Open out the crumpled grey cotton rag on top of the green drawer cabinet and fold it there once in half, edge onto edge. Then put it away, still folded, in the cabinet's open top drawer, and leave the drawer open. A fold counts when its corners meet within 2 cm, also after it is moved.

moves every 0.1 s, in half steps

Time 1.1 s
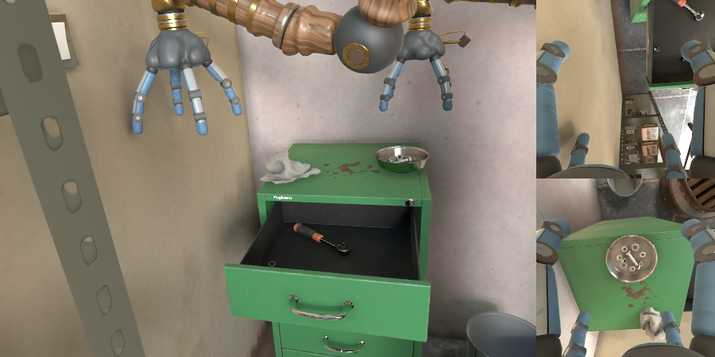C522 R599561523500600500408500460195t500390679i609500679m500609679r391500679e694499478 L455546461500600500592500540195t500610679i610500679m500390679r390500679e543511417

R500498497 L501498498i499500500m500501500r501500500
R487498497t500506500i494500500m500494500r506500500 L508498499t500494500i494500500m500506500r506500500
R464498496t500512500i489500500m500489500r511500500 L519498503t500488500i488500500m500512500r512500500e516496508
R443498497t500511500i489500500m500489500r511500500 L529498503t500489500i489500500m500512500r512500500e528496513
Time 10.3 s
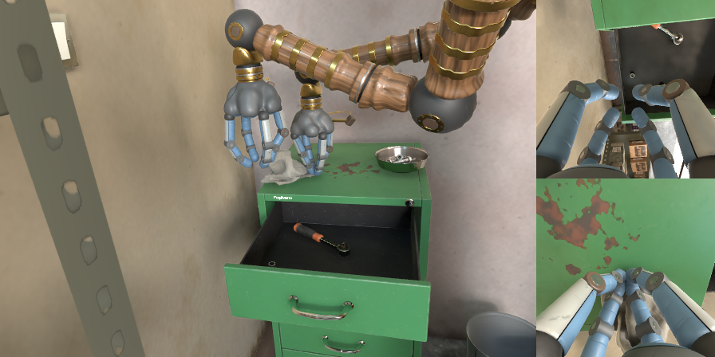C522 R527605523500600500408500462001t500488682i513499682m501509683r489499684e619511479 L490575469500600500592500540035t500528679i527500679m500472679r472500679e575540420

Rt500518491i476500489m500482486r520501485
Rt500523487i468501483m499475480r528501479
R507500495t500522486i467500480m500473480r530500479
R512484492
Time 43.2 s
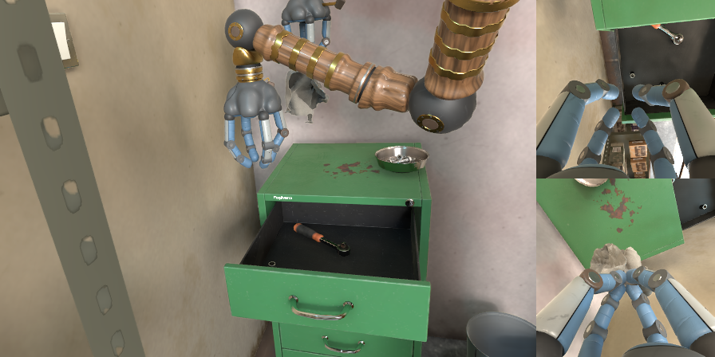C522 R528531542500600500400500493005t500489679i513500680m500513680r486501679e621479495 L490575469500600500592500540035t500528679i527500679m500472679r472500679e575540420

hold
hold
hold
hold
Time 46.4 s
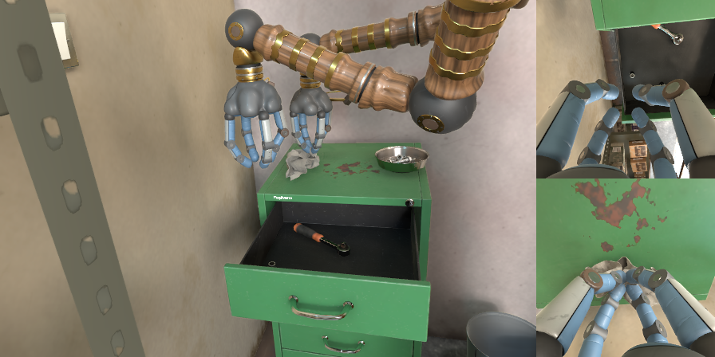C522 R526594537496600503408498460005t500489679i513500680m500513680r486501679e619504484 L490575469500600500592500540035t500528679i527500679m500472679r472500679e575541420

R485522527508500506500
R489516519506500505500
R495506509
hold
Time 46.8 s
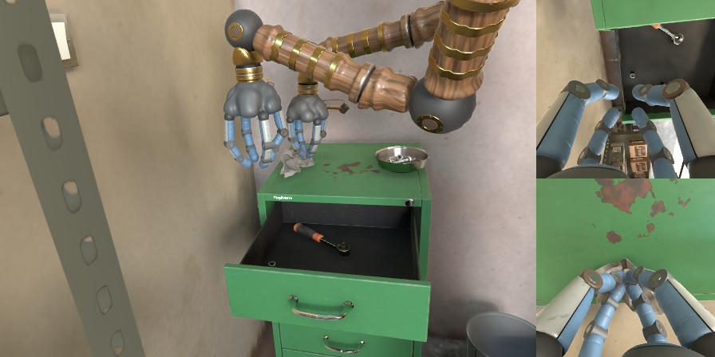C522 R523598542493600507408496460005t500489679i513500680m500513680r486501679e614503481 L490575469500600500592500540035t500528679i527500679m500472679r472500679e575540420

hold
R504496498
R504496498500502500500
R506496490500514500500
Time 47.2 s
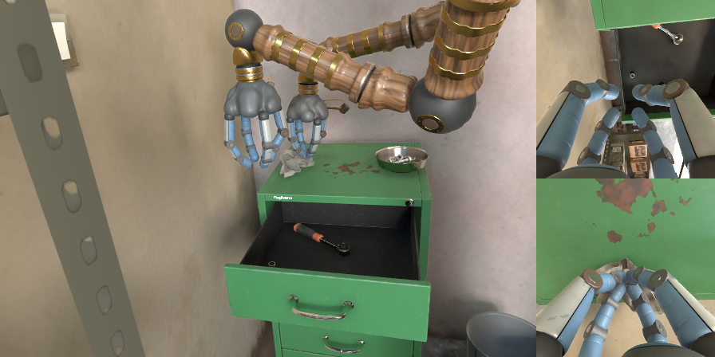C522 R523598542493600507408496461005t500489679i513500680m500513680r486501679e614503481 L490575469500600500592500540035t500528679i527500679m500472679r472500679e575540420

R510496482497526500500
R512496479497532500500
R511496478497534500500
R514496477496534499500
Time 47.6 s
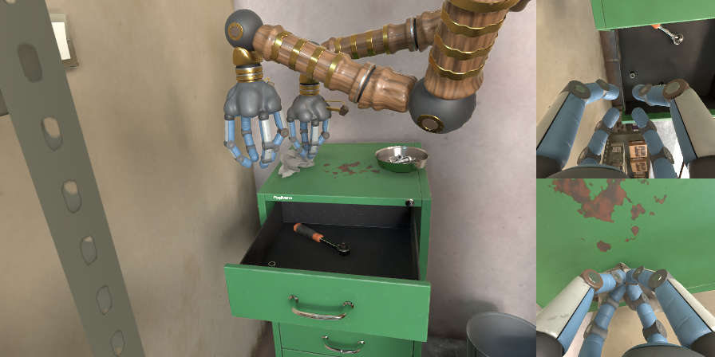C522 R525598538494600507402496483005t500489679i513500680m500513680r486501679e618506482 L490575469500600500592500540035t500528679i527500679m500472679r472500679e575540420

R512494479496534499500
R512496479496534499500
R512498479496534499500e501502498
R512496479496536499500
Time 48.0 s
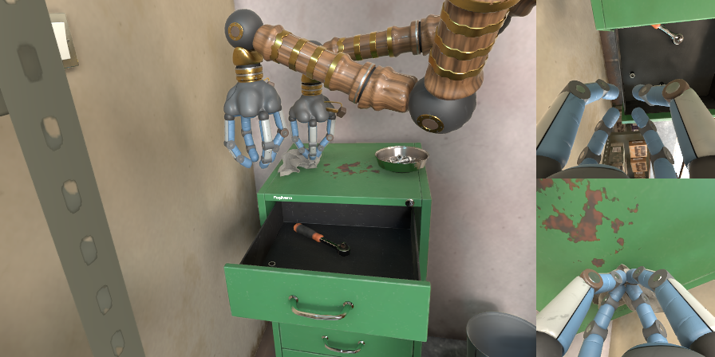C522 R527597534496600505400496507005t500489679i513500680m500513680r486501679e621509482 L490575469500600500592500540035t500528679i527500679m500472679r472500679e575540420

R512496479496536499500
R512498476496534499500
R512498479497534497500
R511498481497534497500
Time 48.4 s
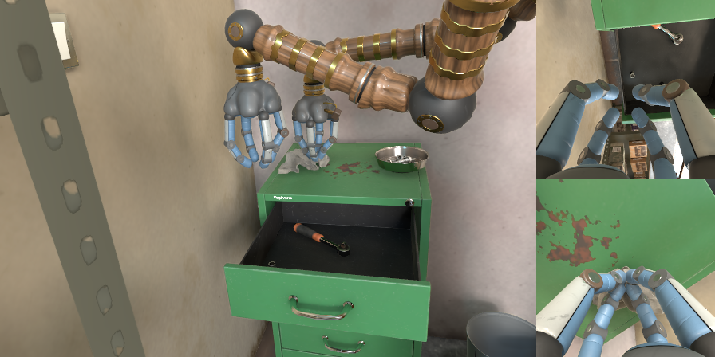C522 R530597529499600503407498537004t500489679i513500680m499513680r486501679e624512481 L490575469500600500592500540035t500528679i527500679m500472679r472500679e575540420

R511498478496534499500
R512500476497532500500
R515500473497526500500
R515504463498514499500e517516496
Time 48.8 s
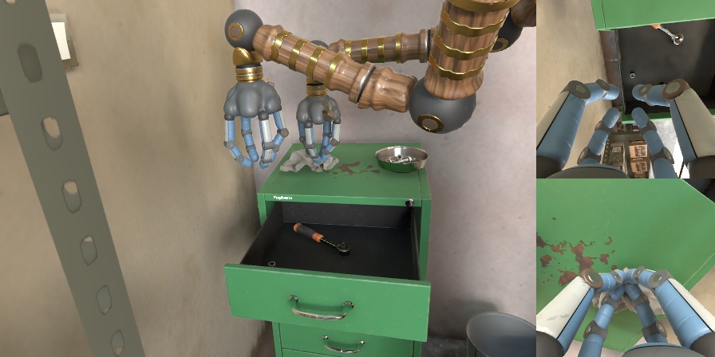C522 R532597525499600501419499558004t500489679i513500680m499513680r486501679e627516480 L490575469500600500592500540035t500528679i527500679m500472679r472500679e575540420

R517510452498504499500e522520495
R518512450
R517512452
R513512459500500500500
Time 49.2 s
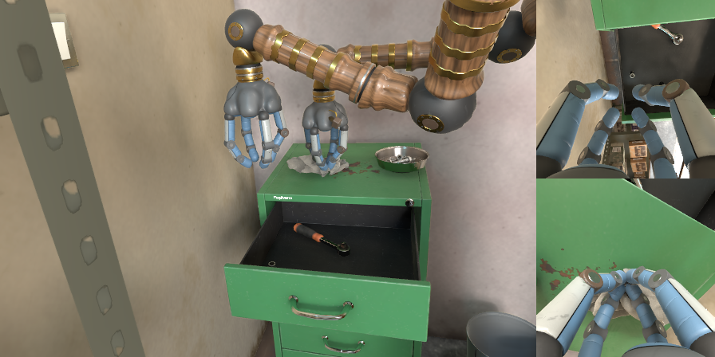C522 R535600514500600500420499560004t500489679i513500680m499513680r486501679e634523478 L490575469500600500592500540035t500528679i527500679m500472679r472500679e575540420

R511510465
R508504481
hold
R501498498
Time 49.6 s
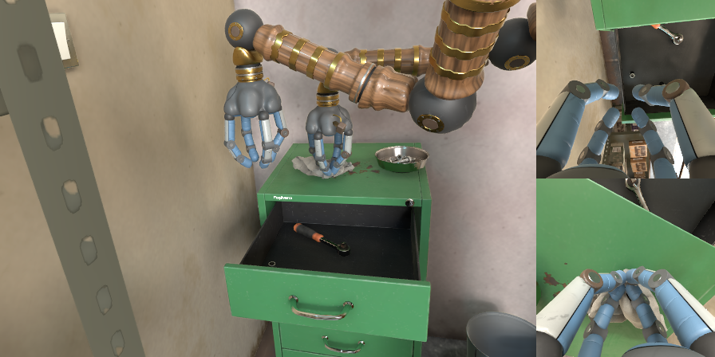C522 R537601510500600501420499560004t500489679i513500680m499513680r486501679e636526477 L490575469500600500592500540035t500528679i527500679m500472679r472500679e575540420

hold
Rt500517489i474500483m501474483r524499484
R501498498t500510493i483500488m501482488r516499489
Rt500497497i499500495m501498495r501499496
Rt500488500i510500499m501510499r491500500
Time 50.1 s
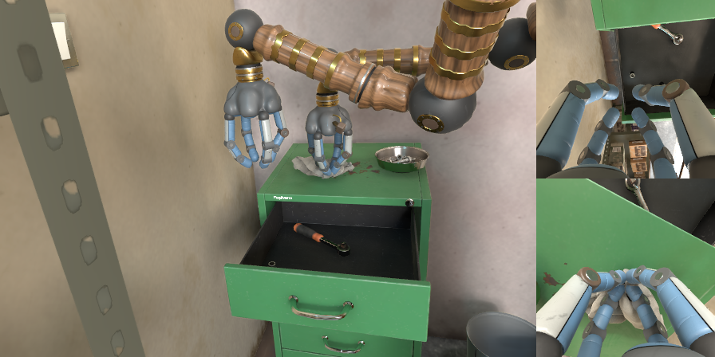C522 R537601510500600500420500560006t500488678i514500679m499514679r485500678e636526477 L490575469500600500592500540035t500528679i527500679m500472679r472500679e575540420

Rt500486501i512500500m501512500r489500501
Rt500488501i513500501m501513501r489500501
Rt500496501i506500501m500506501r495500501
Ri501500500
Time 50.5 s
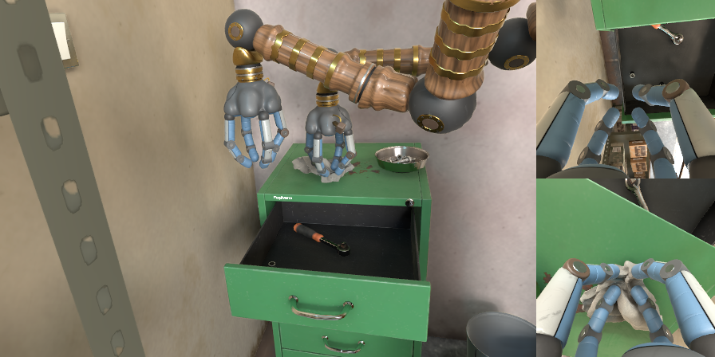C522 R536601510500600500420500560032t500474679i526500679m500526679r475500679e636526477 L490575469500600500592500540035t500528679i527500679m500472679r472500679e575540420

Rt500501500m500499500
Ri499500500
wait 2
R504488498500510500500
R506476499500522500500
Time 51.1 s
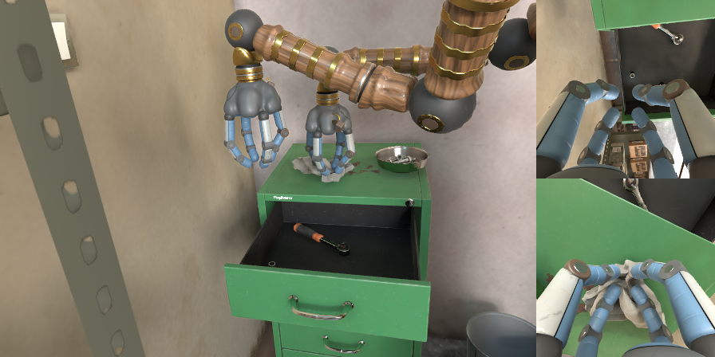C522 R537600510500600500423500564030t500475679i525500679m500525679r475500679e636526477 L490575469500600500592500540035t500528679i527500679m500472679r472500679e575540420

R506468499500528500500
R507466498500532500500
R508466499500534500500
R514466502500534500500t500502500i498500500m500497500r504500500
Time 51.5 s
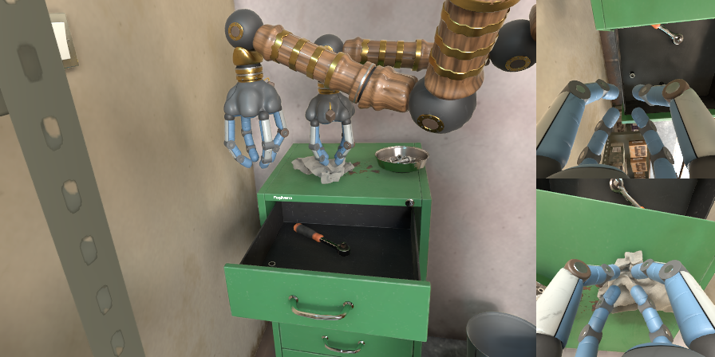C522 R538592510500600500442500581030t500475679i525500679m500525679r475500679e637527477 L490575469500600500592500540035t500528679i527500679m500472679r472500679e575540420

R528464510500526500500t500505500i495500500m500495500r506500500e516498508
R544464516498516499500e530498514
R560466524498508499500t500505500i495500500m500495500r506500499e541502513
R571472530t500505500i495500500m500495500e549506510
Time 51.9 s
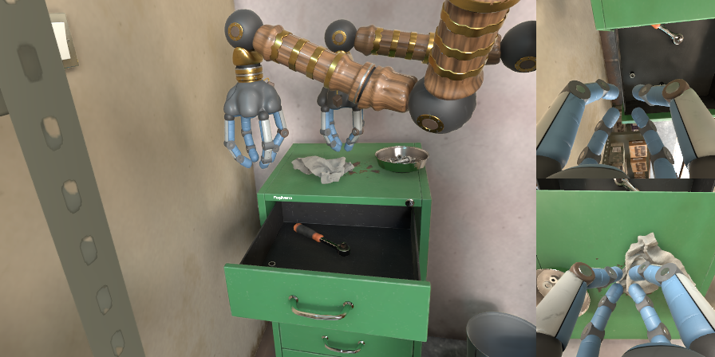C522 R549585515500600500451500587019t500481679i520500679m500519679r482500679e645528478 L490575469500600500592500540035t500528679i527500679m500472679r472500679e575540420

R574474533t500502499i496500498m500496498r505500498e551504511
R568476531t500507496i488500494m500489494r512500494e545502509
R552482522t500502499i497500499m500497499r502500499e530500507
R534488513t500506498i493500497m500492497r506500497e518496507
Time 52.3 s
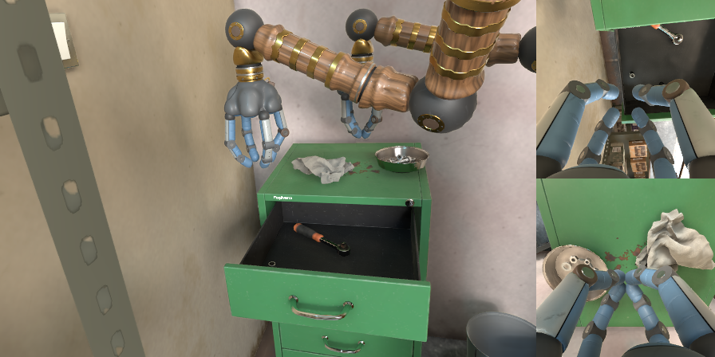C522 R562581521499600500451500587008t500486677i513500676m500513677r488500676e656530480 L490575469500600500592500540035t500528679i527500679m500472679r472500679e575540420

R515494504t500509496i488500493m500487493r512500493
R504496501t500511494i485500491m500484490r515500491
Rt500496502i505500503m500505503r495500503
Rt500495503
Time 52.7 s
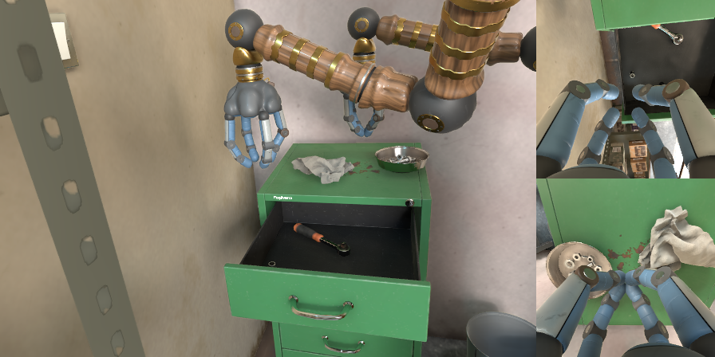C522 R563580522500600500451500587007t500486677i512500677m500513677r488500677e657529480 L490575469500600500592500540035t500528679i527500679m500472679r472500679e575540420

hold
L501496498
L500494503502502501500
L499492507502504501500
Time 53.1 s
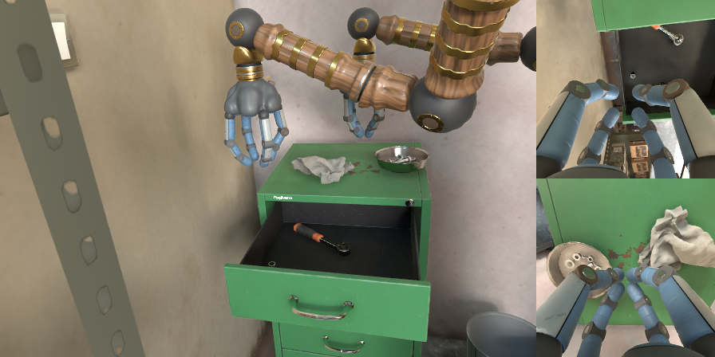C522 R563580522500600500451500587012t500484679i516500678m500516679r485500678e657529480 L490575470500600500592500539035t500528679i527500679m500472679r472500679e575540421

L500490513503508503500
L497486519503510503500
L496482523505512504500e486496507
L498480527506514505500e486498504
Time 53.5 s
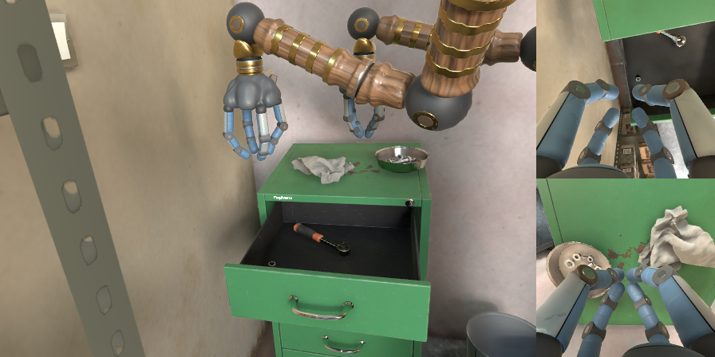C522 R563580522500600500451500587013t500483679i516500678m500516679r485500678e657529480 L489571475497600503595502531035t500528679i527500679m500472679r472500679e574539422

L500478531506516505500e488496508
L499472536508518506500e487494510
L498468540506520508500e484494510
L500468544506522508500e484492510
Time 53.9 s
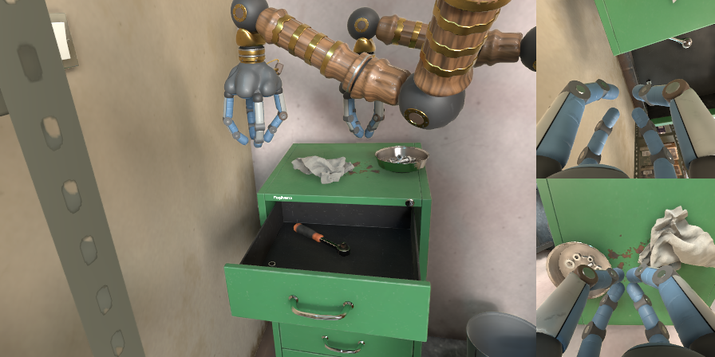C522 R563580522500600500451500587013t500483679i516500678m500516679r485500678e657529480 L489565484493599508598506517035t500528679i528500679m500472679r472500679e571539423

L500466547508524509500e484492510
L502462551509528511500e484492510
L505458554509530511500e481492510
L508456553508530512500e478492510
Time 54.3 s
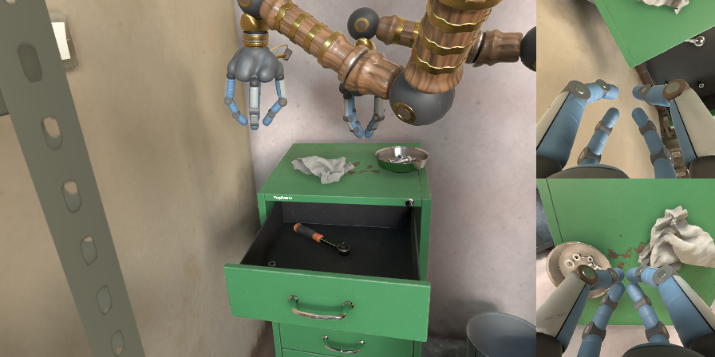C522 R563580522500600500451500587013t500483679i516500678m500516679r485500678e657529480 L489557496488598516599513496035t500528679i528500679m500472679r472500679e568537425

L509456555507532514500e478494510
L512456557507534514500e478492510
L515456557507536514500e477492509
L518456557507538516500e475492508
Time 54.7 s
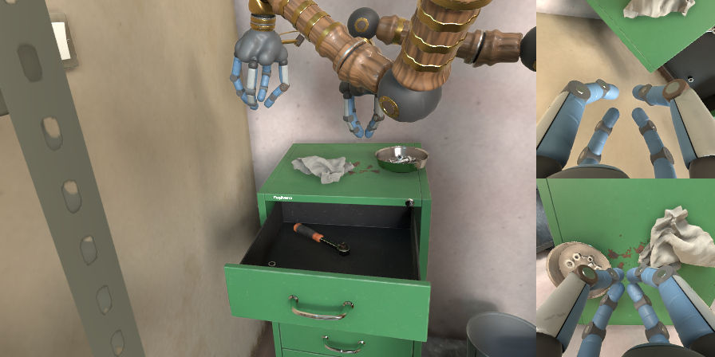C522 R563580522500600500451500587013t500483679i516500678m500516679r485500678e657529480 L492547510482596524592524470035t500528679i528500679m500472679r472500679e563536427

L521456556506538518500e475492508
L526458556504538517500e474490509
L530462554503540518500e472492508
L532464553502542520500e472492505
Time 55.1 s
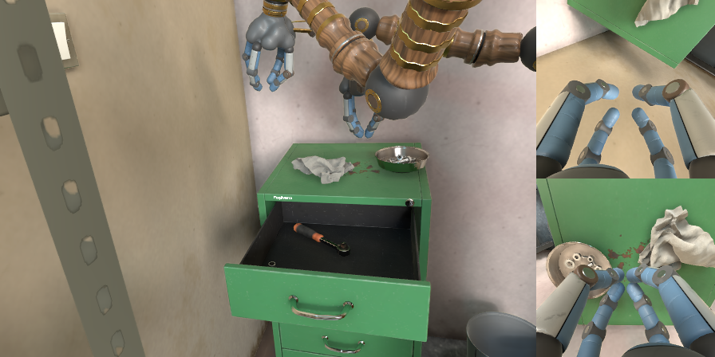C522 R563580522500600500451500587013t500483679i516500678m500516679r485500678e657529480 L498538523477592531575537445035t500528679i528500679m500472679r472500679e558534428

L534468549500542518500e471492507
L537474546500542518500e472492505
L539480543499544520500e472494503
L542484540496544520500e469494503
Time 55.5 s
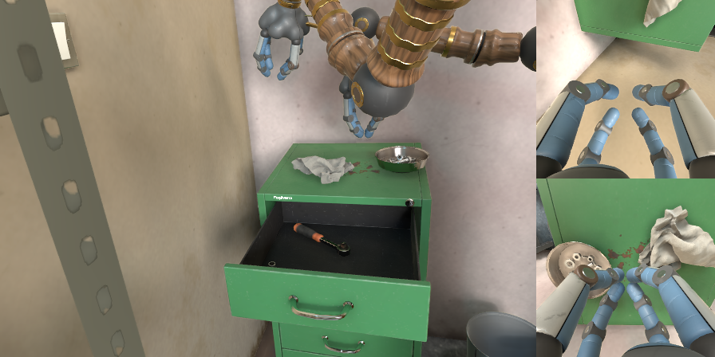C522 R563580522500600500451500587013t500483679i516500678m500516679r485500678e657529480 L506533534474589537546545424035t500528679i528500679m500472679r472500679e552533429

L543492536495542519500e469494503
L543498533493542520500e470494501
L544504529493542520500e470494498
L545510524492542519500e470494498
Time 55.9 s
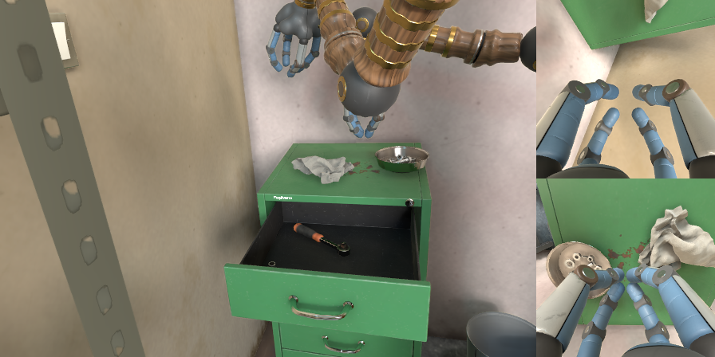C522 R563580522500600500451500587013t500483679i516500678m500516679r485500678e657529480 L516533542473587540511545411035t500528679i528500679m500472679r472500679e545532429

L543518520489542519500e469494500
L541522519489542519500e467492499
L540524515490542515500e466490500
L537526512487540513500e463488501
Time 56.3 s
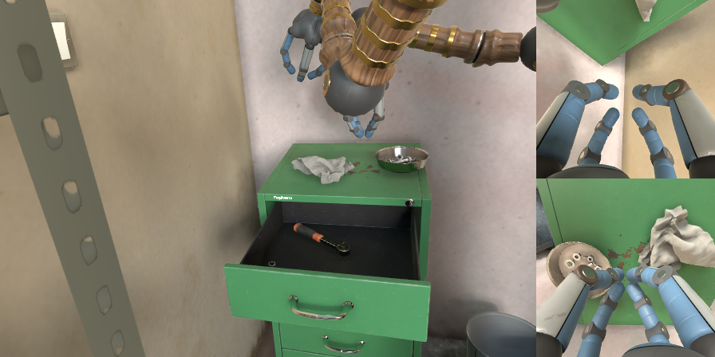C522 R563580522500600500451500587013t500483679i516500678m500516679r485500678e657529480 L525539547473587541476535409035t500528679i528500679m500472679r472500679e539531428

L532528511488538511500e461484504
L526528509488538508500e456478505
L519526505486536504500e451474506
L512526502486534501500e450470507
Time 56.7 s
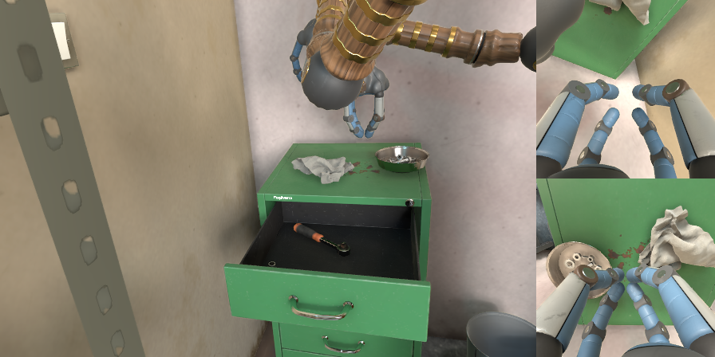C522 R563580522500600500451500587013t500483679i516500678m500516679r485500678e657530480 L531546549478590538449523417035t500528679i528500679m500472679r472500679e529527429

L504526498486532498500e446468505
L496528492486530498500e446466502
L489530485484526497500e448466501
L483532480485522496500e449466499
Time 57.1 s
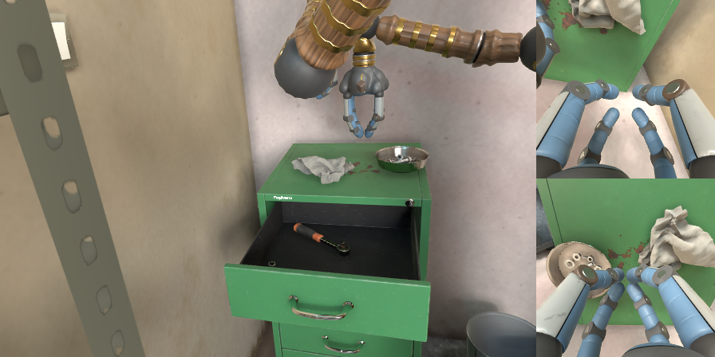C522 R563580522500600500451500587013t500483679i516500678m500516679r485500678e657529480 L530554547486594531432514428035t500528679i528500679m500472679r472500679e518521428

L476534475484520494500e450466497
L472534471483518496500e453466497
L469532469485516496500e456470497
L466532466484514494500e458470494
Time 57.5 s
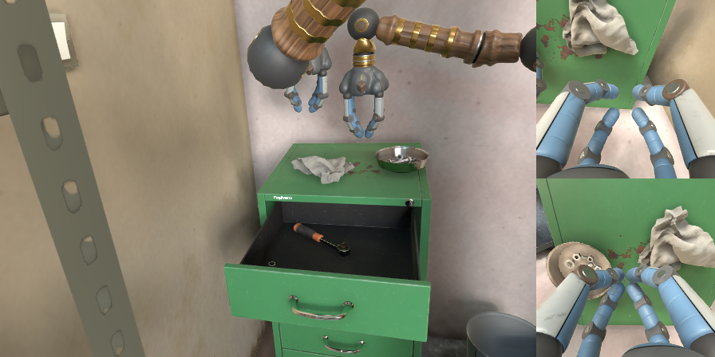C522 R563580522500600500451500587013t500483679i516500678m500516679r485500678e657530480 L523562540492597521423507436036t500528679i528500679m500472679r472500679e506515426

L464532465484512494500e463470495
L464530465485510496500e465472495
L464528465487508497500e470474493
L464524465488506495500e474478494
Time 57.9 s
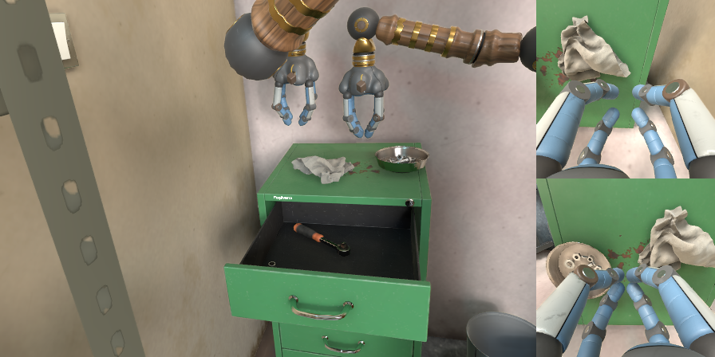C522 R563580522500600500451500587013t500483679i516500678m500516679r485500678e657530480 L515570533495599511419503441036t500528679i528500679m500472679r472500679e498510423

L469522466488504495500e477478494
L472520468490504497500e480480496
L472516471491502498500e484482497
L476514475493502496500e487486500
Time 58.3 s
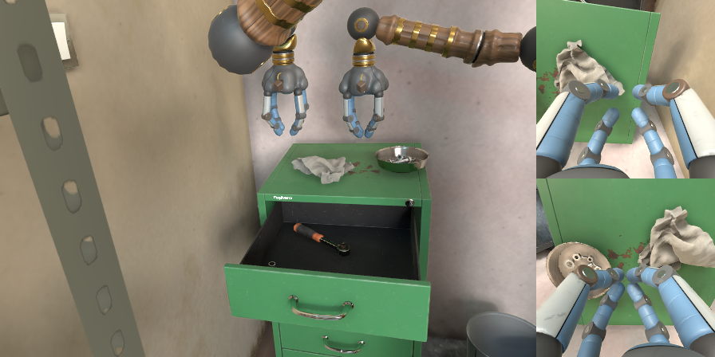C522 R563580522500600500451500587013t500483679i516500678m500516679r485500678e657529480 L508574526498600504418501443036t500528679i528500679m500472679r472500679e492507420

L481510479493502496500e492486501
L484508482e495490503
L489504485496500499500e497492503
L493502489e501494506
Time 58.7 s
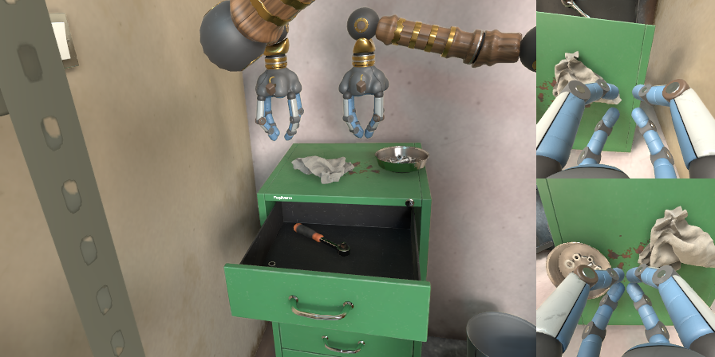C522 R563580522500600500451500587013t500483679i516500678m500516679r485500678e657530480 L505576523500600500417500444036t500528679i528500679m500472679r472500679e489505419

L499500494e504494508
hold
hold
hold
hold
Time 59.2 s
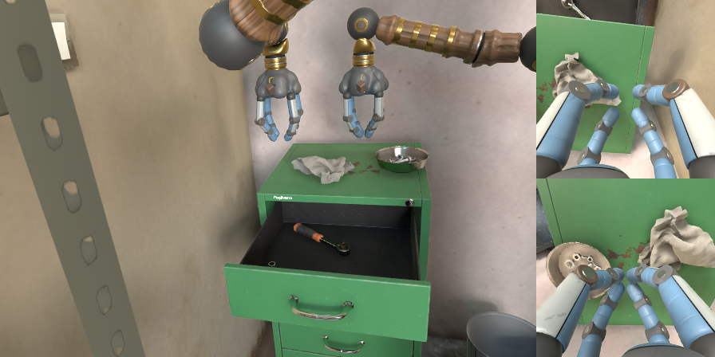C522 R563580522500600500451500587013t500483679i516500678m500516679r485500678e657530480 L505576522500600500417500444036t500528679i528500679m500472679r472500679e489504419

R496516502t500504499i498500500m500497500r502500500 L513516506500502500500t500497500i497500500m500503500r503500500
R491534505t500506499i496500500m500495500r504500500 L526534516500506500500t500491500i491500500m500509500r509500500
R486544507t500505500m500495500 L533544523500506500500t500497499i495500498m500505498r505500498
R485546508t500504500i495500500m500494500r505500500 L536544525500506500500t500487493i481500490m500519490r519500490
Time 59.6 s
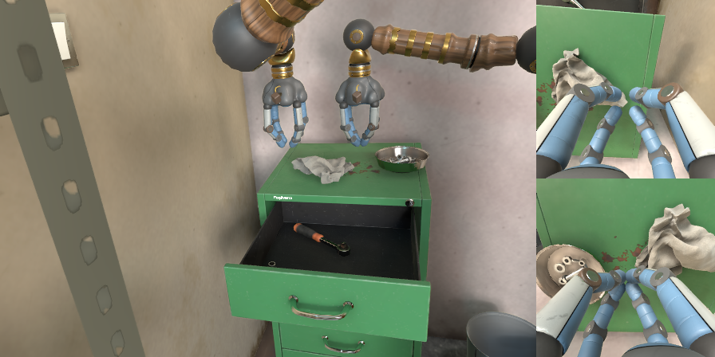C522 R560588523501600499451501587005t500488679i513500679m500512679r487500679e655530479 L510584526500600499415500447023t500522678i521500678m500479678r479500678e493506422

R485546506t500505500i495500500m500494500r505500500 L536546525502506501500t500496500i496500500m500504500r504500500
R486544507t500506499i494500499m500494499r506500499 L533544523502506501500t500499502i500500503m500500503r500500503
R488540505i493500499r507500499 L528540516503506500500t500502504i504500505m500496505r496500505
R492532504503500503500t500506497i492500496m500491495r509500496 L521536512503504500500t500495497i492500496m500508496r508500496
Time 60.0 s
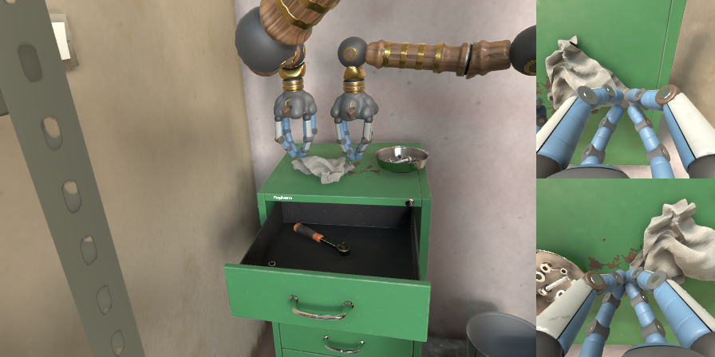C522 R557598525500600500451501587002t500490681i512500681m500511681r488500681e651530478 L517595531500600500413500451016t500518679i518500679m500482679r482500679e502508428

R492524501t500506497i491500495m500490495r509500495 L515534507t500483490i476500485m500524485r524500485
R494522501t500507497i491500495r509500495 L512530502t500500501i501500501m500499501r499500501
R494518501m500490495 L507530498m500494504
R497518500e488490505 L503530500t500504503
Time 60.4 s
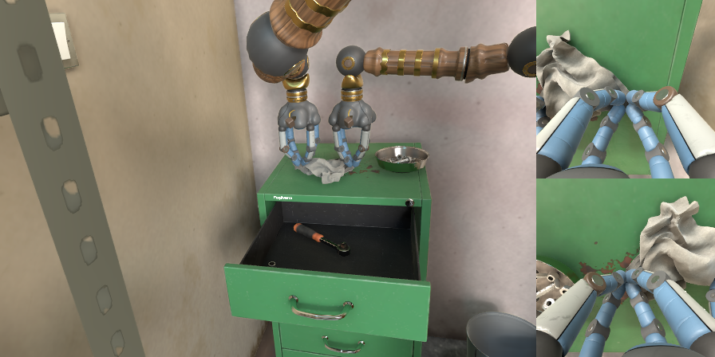C522 R555603525500600500451500587001t500490681i512500681m500511681r488500681e649531477 L518602533500600500413500451011t500516679i515500678m500485678r485500678e506510430

R497516500t500512493i483500490m500481491r517500490 L504526498
R497512500t500518489i474500484m500472485r526500484 L504520498
Rt500520487i472500481m500469482r529500481 L503512497
R500504497t500519488i472500482 L503502497
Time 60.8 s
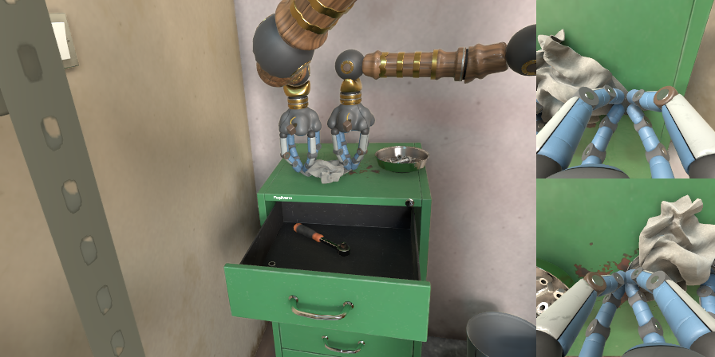C522 R555605526500600501451499587000t500491680i511500680m500508681r489500681e648530477 L519606533500600500413500451013t500516679i517500679m500484679r483500679e509511431

L503498497500502500500
hold
R503502497
hold
L501500498
R501504496 L501502498
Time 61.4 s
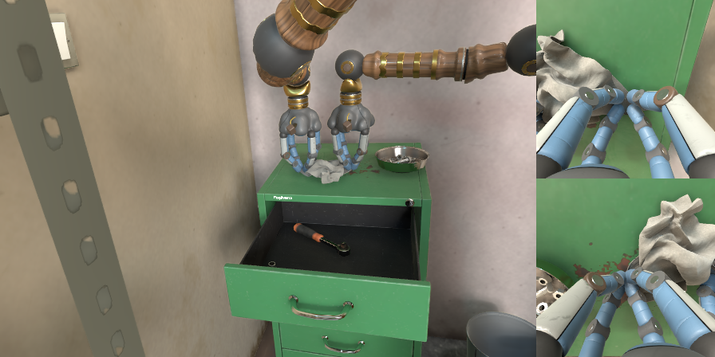C522 R555605526499600501451499587000t500491680i511499680m500508682r489500681e648530477 L519606533500600500413500452013t500516679i517500679m500484679r483500679e509511431

hold
L503504497
R502504488498504499500 L498504499500504500500
R502504476498512499500 L490504502500510500500
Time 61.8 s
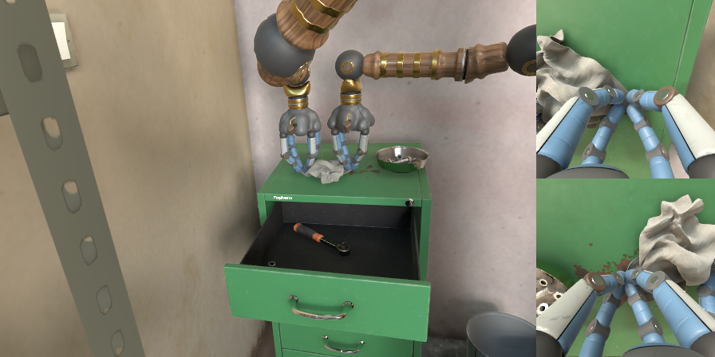C522 R555606525500600501452499588000t500491680i511499680m500508682r489500681e648530477 L519606533500600500412500453013t500516679i516500679m500484679r484500678e509511431

R501504464500516500500 L488504505500516500500
R502504463500516500500 L486504504500518500500
R502504463498518499500 L485502506502518501500
R501504464497518500500 L485502506502516501500i502500501r497500501
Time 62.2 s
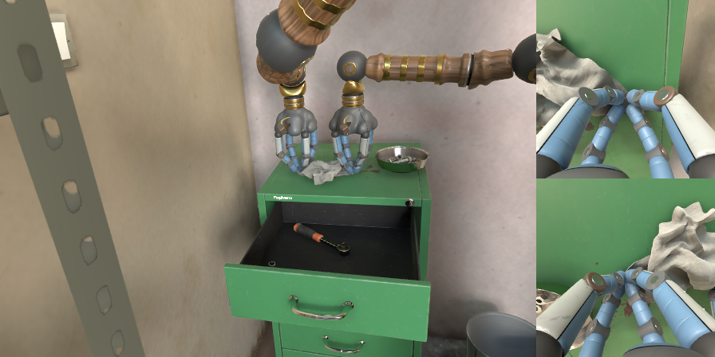C522 R555605518500600501464499593000t500491680i511499680m500508682r489500681e649535473 L516606535501600500407501464013t500516679i516500678m500484679r485500678e510509433

R501506464500518500500 L485504506499516502500r497500502
R502506463500518500500 L485504506499518502500i502501501
R502506463498516499500 L485504506502518501500m499499500r496500502
R502506463498516499500 L483504504502516501500i502501501
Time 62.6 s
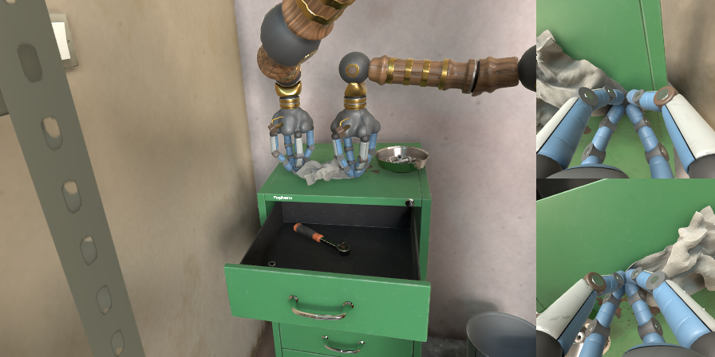C522 R555606511499600501477499597000t500491680i511499680m500508682r489500680e651539469 L513607537500600500403500477013t500516679i516499678m500484679r485500678e513507436

R501506462498518499500 L483504504500518500500
R502506463498518499500 L485504506500518500500i503502502m500499501
R502506463498518499500 L486504504502518501500m500499501r495501503
R502506463498518499500 L486504504502516501500
